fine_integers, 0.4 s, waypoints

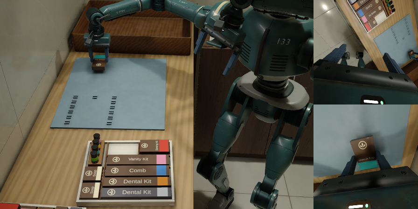R 285 -685 52, 0 0 -100, 59 -81 0, 57. L 419 -47 349, 24 -21 -95, -18 -97 17, 110. Base. Camera 1298 415 956, -62 -48 -62, -61 80 0
28480,-68481,5213,29831,9782,-56,5667,41945,-4749,34894,29097,-2388,3868,11000,0,0,0

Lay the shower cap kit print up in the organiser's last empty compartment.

31273,-64826,8762,30409,7771,-29,5461,41952,-4732,34916,29095,-2388,3869,11000,-1,-2,-1
